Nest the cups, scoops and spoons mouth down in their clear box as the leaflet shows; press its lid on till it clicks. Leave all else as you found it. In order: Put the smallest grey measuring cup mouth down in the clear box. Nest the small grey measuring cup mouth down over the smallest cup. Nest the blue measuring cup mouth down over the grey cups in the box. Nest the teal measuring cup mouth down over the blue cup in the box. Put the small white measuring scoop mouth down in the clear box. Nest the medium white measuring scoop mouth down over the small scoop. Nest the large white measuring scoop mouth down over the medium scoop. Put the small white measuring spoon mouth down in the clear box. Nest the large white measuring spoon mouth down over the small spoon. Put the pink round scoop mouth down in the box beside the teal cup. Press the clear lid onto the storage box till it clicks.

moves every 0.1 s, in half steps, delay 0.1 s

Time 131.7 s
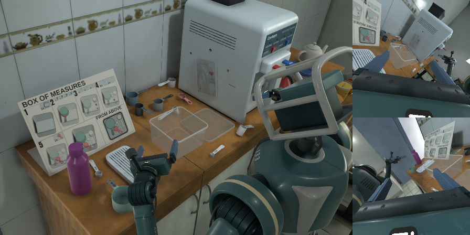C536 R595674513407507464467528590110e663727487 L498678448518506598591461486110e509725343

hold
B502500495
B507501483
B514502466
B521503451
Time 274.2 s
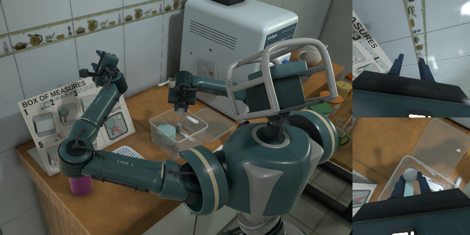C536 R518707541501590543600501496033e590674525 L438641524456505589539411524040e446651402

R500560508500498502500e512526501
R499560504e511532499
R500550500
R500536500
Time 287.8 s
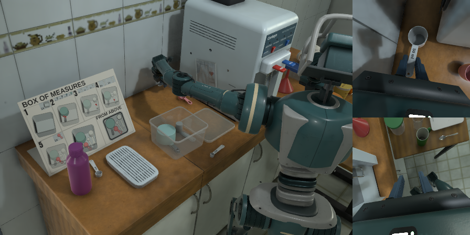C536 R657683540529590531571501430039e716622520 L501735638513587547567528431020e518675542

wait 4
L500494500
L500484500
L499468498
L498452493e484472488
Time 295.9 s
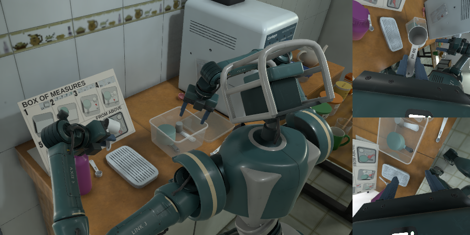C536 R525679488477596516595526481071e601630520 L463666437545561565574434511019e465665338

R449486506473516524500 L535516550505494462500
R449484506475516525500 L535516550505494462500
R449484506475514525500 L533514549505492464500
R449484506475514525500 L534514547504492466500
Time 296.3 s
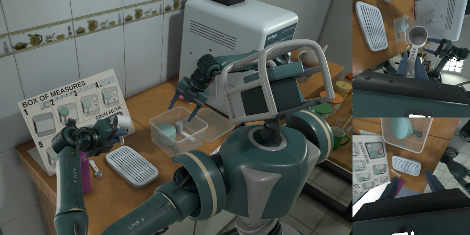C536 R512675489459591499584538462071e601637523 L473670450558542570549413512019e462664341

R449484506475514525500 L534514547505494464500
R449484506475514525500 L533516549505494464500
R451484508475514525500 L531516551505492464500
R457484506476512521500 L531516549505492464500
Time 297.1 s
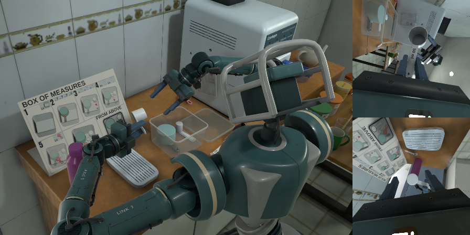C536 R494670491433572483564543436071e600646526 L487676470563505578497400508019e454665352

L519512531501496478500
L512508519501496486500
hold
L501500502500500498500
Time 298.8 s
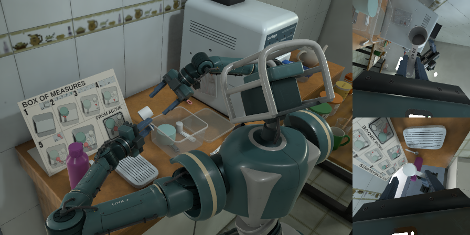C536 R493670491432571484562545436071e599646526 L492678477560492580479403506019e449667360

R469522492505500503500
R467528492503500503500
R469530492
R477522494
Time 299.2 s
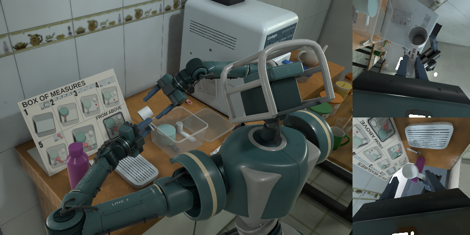C536 R488674489431570485561548437071e595647525 L492678477560492580479403506019e449667360

R488512499
R496506499
hold
hold
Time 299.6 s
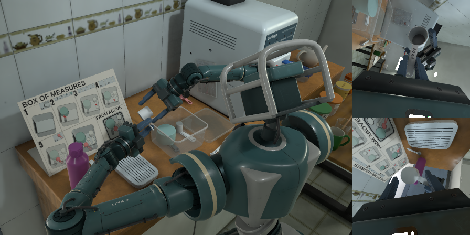C536 R484677489430570485561548437071e592649524 L492678477560492580479403506019e449667360

R500500500500500500464
hold
hold
hold
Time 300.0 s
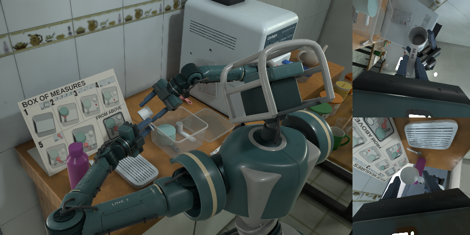C536 R484677488430570485561548437056e592649524 L492678477560492580479403506019e449667360

hold
hold
hold
R500500500500500500492
L498500501500498500523
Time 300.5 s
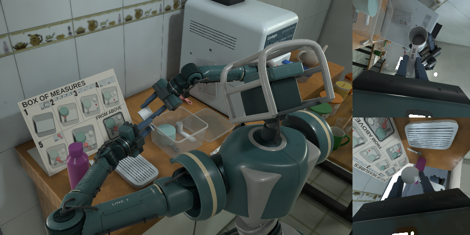C536 R484677489430570486561548437042e592649524 L492678477560492580479403506019e449667360

hold
L500500500500500500500
R500500500
L500500498
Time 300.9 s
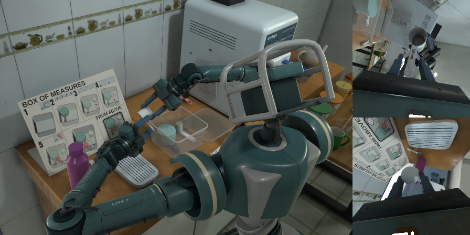C536 R484677489430570485561548437042e592649524 L492678477560492580479403506042e449667360

R506496501 L494500492
R511494505502500499500 L488502483
R519498513506496493500 L481502470
R526506521512494486500 L474504463
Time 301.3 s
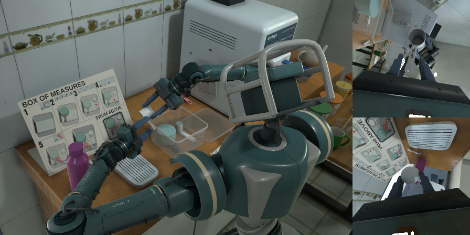C536 R487677490432572486563548439042e593648525 L489678474559492580479403506042e452666356

R530516530517492482500 L475504467
R530526538520488478500 L483502477
R531532543521488474500 L493500488
R533532543523488473500 L497500497
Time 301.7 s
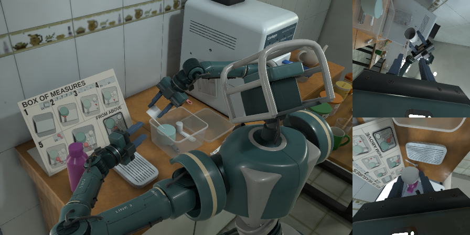C536 R493682498445583493575545451042e594646524 L485679468559492580479403506042e455665351

R531532543525488475500
R531532543523488475500 L500500500
R531530543523488475500
R531530541523488475500e494482492
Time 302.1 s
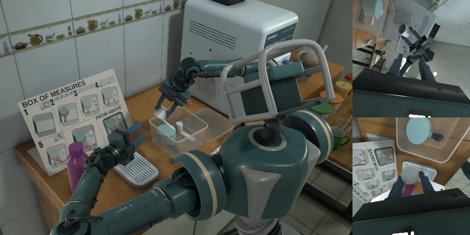C536 R499688506460592503585538464042e594644524 L485679468560492580479403506042e455665351

R533530543525488475500
R533528543525488475500
R532530545523490475500
R530530545523490475500
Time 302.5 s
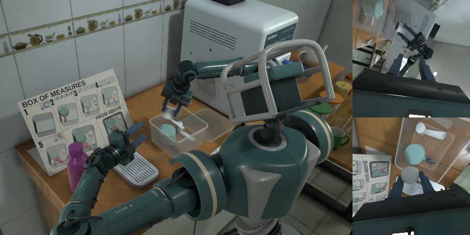C536 R507696517479596519595524480042e592641522 L485679468560492580479403506042e455665351

R530528545523488475500
R531526543523488475500
R529524540522488477500
R526522537522490479500
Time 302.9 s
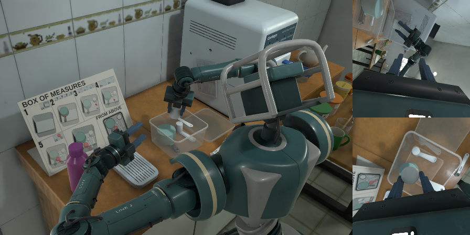C536 R513702527495594534599509492042e590641521 L485679468560492580479403506042e455665351

R520516528516492483500
R512510517509496490500
R506504510503498495500
hold
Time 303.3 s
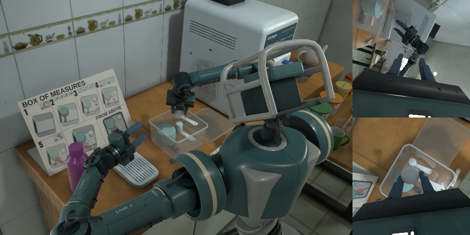C536 R516704531502591542600500496042e589641521 L485679468560492580479403506042e455665351

hold
hold
R501502511
R504506524
R506510541
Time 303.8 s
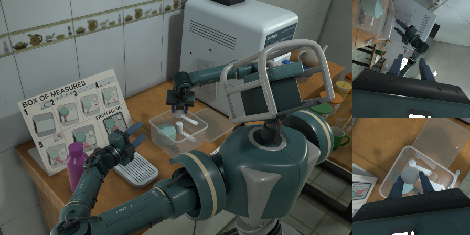C536 R517705534502591542600500496042e589642521 L485679468560492580479403506042e455665351

R508514551
R507528547500500502500
R504546534
R502558517
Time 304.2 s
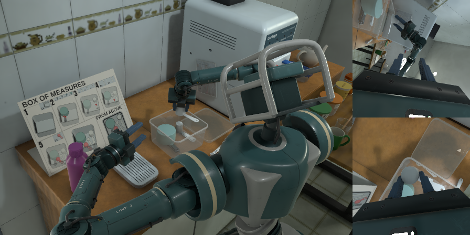C536 R518709543501591541600501496042e591644523 L485679468560492580479403506042e455665351

R501564504
R500558500
R500544500
R500532500
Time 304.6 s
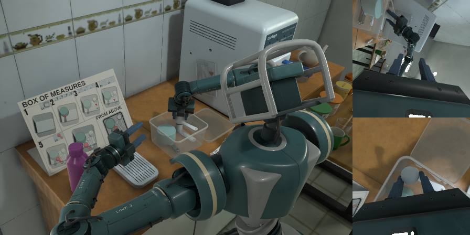C536 R518723544501591541600501496042e590652524 L485679468560492580479403506042e455665351

R500524498
R500516500
R500510500
hold
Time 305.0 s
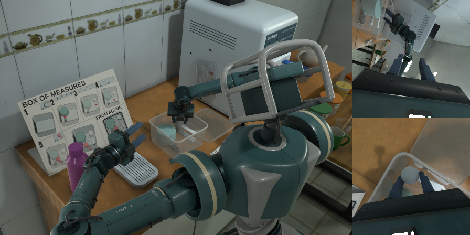C536 R518727544501591541600501496042e589655524 L485679468560492580479403506042e455665351

hold
hold
R500510500 L501496504503500503493
R500518500 L504490509508500508500
R500528500 L506482518515502516500
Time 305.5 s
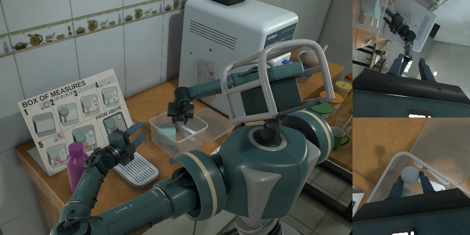C536 R518729544501591541600501496042e589656524 L485678469560492580480402504035e454666352

R500530500 L507476522519502521500
R500524502 L510474527525502523500
R500514502 L509472529527504525500
L509470529526504527500
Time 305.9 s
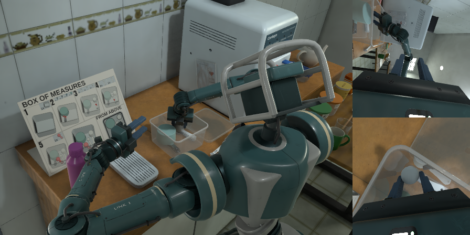C536 R518733544500591542600501496042e588658524 L487673474563488577496401488035e450666358

R502514499499500498510 L509470529527502525500
R502514499499500498507 L509472531525502525500
L509472531525502525500
R500500502e500502500 L509470529526502527500e486492538
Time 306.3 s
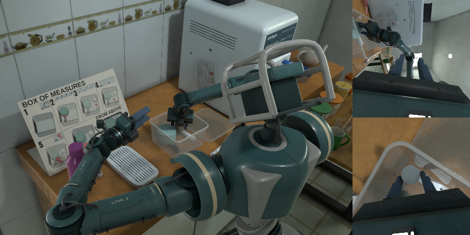C536 R518734544501591542600501496049e588659524 L489667480567486573512405471035e448667364

Re499492498 L512470528528502528500e488488538
R500494500 L512472528527502525500
R500486500 L510472527527502525500
R500468500 L509474529526502527500
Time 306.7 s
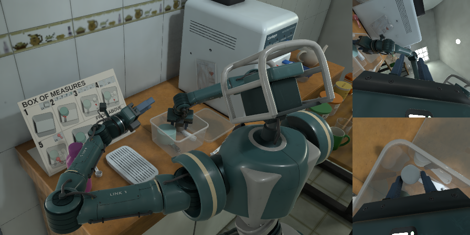C536 R518734544501591542600500496049e588658524 L492661486571485569529417452035e445665372

R500452500 L509480529527504525500
R500430500 L510488527527504525500
R502414499498498500500 L510496527525502525500
R505406497498492500500 L512500528526502527500
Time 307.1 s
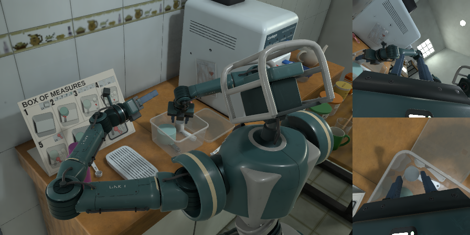C536 R518721544501591542600501496049e591650524 L494657493576486563544439434035e443665384

R507410496500486500483 L511504530526502527500
R512422493500476500500 L509506529527502525500
R516430492500468500500 L510506527527502525500
R519436490500466500500 L510506527526502527500
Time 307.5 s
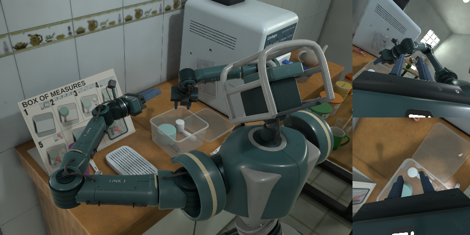C536 R520704543496591541600500507038e596643524 L496657498580488559551461424035e442666390

R521436489500464500500 L509506529526502527500
R521440489500462500500e551476500 L509506529525502525500
R519448488500462500500e550478498 L509506529525502525500
R519462488500464500500 L509506529526502527500
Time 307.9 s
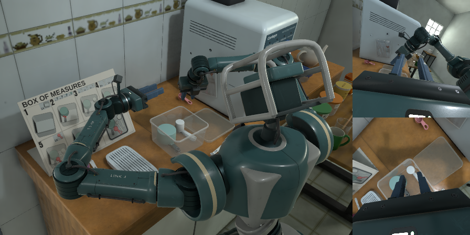C536 R524690541485591539594500535032e608637524 L498659505583492556555488417035e442667399

R521476489498464500500 L509508529526502527500
R521490489498462500500 L510506527525502525500e504494532
R521498489500462500500 L508504525521502522500
R520500486500464500500 L506504518517502516500
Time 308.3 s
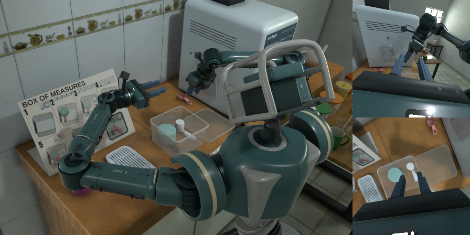C536 R530684538474591532578500563032e620637525 L500660511585498553552518417035e443666408

R520500486500464500500 L503504511512502511500
R522502487500462502500 L502502507
R524502487500462502500
R522500487500464500500
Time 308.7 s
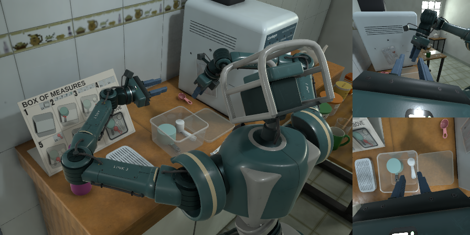C536 R534684535465591524557501582032e630641525 L501661514586500552550528418035e444666410

R520500484500464500500
R522500485500462500500
R524500487500462500500
R524500487500462500500
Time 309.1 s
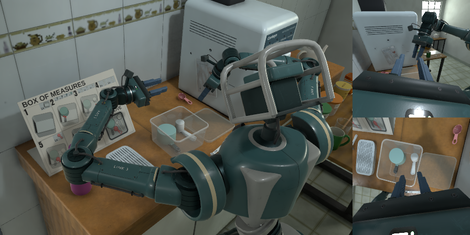C536 R539684532460591515535500594032e635644525 L501661514586500552550528418035e444666410

R524502485500464500500e528510495
R524500485500464500500e526508494
R524498485500462500500
R524500485500462500500
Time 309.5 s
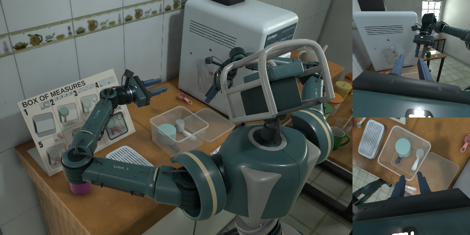C536 R545684529458591502504500600032e643648524 L501661514586500552550528418035e444666410

R524502485500462500500
R524502485500462500500
R524504485498464500500
R524516485498464500500
